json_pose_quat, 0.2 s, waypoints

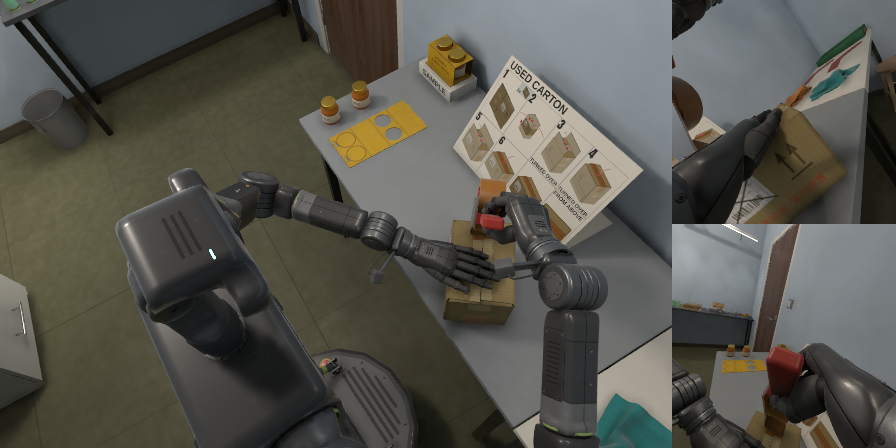R 484 -8 334, -8 61 -79, 61 65 45, 16, tips 17 28 125, 21 59 125, 4 59 125, -13 58 120, -28 57 109. L 432 1 77, 26 -38 -89, -50 73 -47, 29, tips 50 -105 75, 27 -144 97, 4 -153 102, -18 -145 98, -40 -122 86. Base. Camera 89 -280 1123, 17 48 -86, 83 -54 -14
{"right": {"position": [0.484, -0.008, 0.334], "rotation": [0.138, -0.295, -0.898, -0.295], "gripper": 0.016, "thumb": [0.017, 0.028, 0.125], "index": [0.021, 0.059, 0.125], "middle": [0.004, 0.059, 0.125], "ring": [-0.013, 0.058, 0.120], "little": [-0.028, 0.057, 0.109]}, "left": {"position": [0.432, 0.001, 0.077], "rotation": [0.071, -0.289, 0.927, -0.229], "gripper": 0.029, "thumb": [0.050, -0.105, 0.075], "index": [0.027, -0.144, 0.097], "middle": [0.004, -0.153, 0.102], "ring": [-0.018, -0.145, 0.098], "little": [-0.040, -0.122, 0.086]}, "base": [0.000, 0.000, 0.000]}

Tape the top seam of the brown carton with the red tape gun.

{"right": {"position": [0.477, -0.016, 0.332], "rotation": [0.138, -0.295, -0.899, -0.292], "gripper": 0.001, "thumb": [0.022, 0.055, 0.114], "index": [0.020, 0.045, 0.119], "middle": [0.004, 0.050, 0.121], "ring": [-0.012, 0.057, 0.120]}, "left": {"position": [0.432, 0.003, 0.089], "rotation": [0.067, -0.291, 0.929, -0.216], "gripper": 0.027, "thumb": [0.051, -0.103, 0.076], "index": [0.026, -0.141, 0.100], "middle": [0.004, -0.152, 0.103], "ring": [-0.018, -0.144, 0.099], "little": [-0.040, -0.123, 0.085]}}
